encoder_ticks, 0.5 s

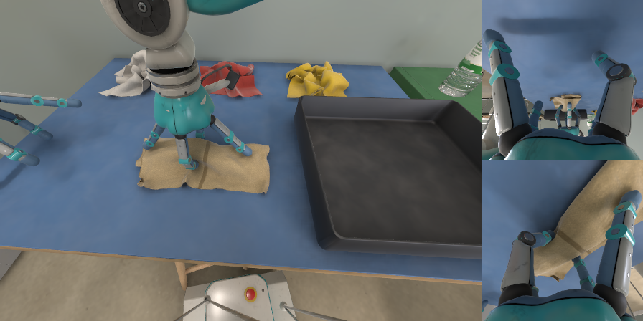R joints 76 10 -89 80 77 -74 -80, 381 35 25, -1 0 -100, -97 24 1, 36, tips 0 -24 124, 92 0 112, 0 25 124, -92 0 113. L joints 49 68 -69 93 -73 59 56, 418 304 45, -10 -45 -89, 83 46 -32, 109, tips 0 61 123, 93 0 112, 0 -61 123, -95 0 109. Torso joints 491. Base. Head -9 52. Camera 151 -11 278, 61 -9 -79, -15 -99 0
2911,2163,1040,2954,2920,1211,1141,36,0,-24,124,92,0,112,0,25,124,-92,0,113,2602,2820,1260,3109,1216,2722,2679,109,0,61,123,93,0,112,0,-61,123,-95,0,109,491,0,0,2048,1950,2636

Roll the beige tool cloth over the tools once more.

2916,2167,1045,2964,2924,1205,1145,33,0,-24,124,95,0,109,0,24,123,-95,0,109,2602,2820,1260,3109,1216,2722,2680,110,0,62,123,96,0,108,0,-62,123,-96,0,109,491,0,0,2048,1950,2636
